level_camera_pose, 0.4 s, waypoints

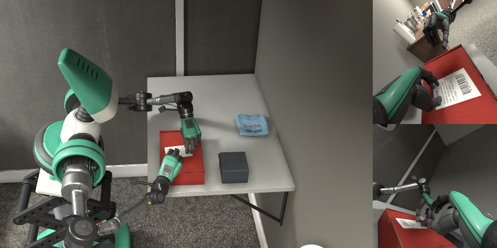R -52 1249 1400, 25 43 87, 30 -89 35, 22, tips 16 28 124, 24 65 125, 6 65 125, -10 41 66, -22 39 60. L 5 1302 1521, 0 100 -2, -30 2 95, 25, tips 15 -27 124, 24 -66 125, 6 -67 125, -9 -40 66, -21 -39 60. Base. Camera 1381, 0 61 79, 100 0 0
R487812600525543587530411535022t500500500i500500500m500500500r500500500l500500500 L501825630500600498470502595025t500500500i500500500m500500500r500500500l500500500 B500500500

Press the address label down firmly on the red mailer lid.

Rt499499500r500500499 L502826630499600500470500595022i500500501l501500500
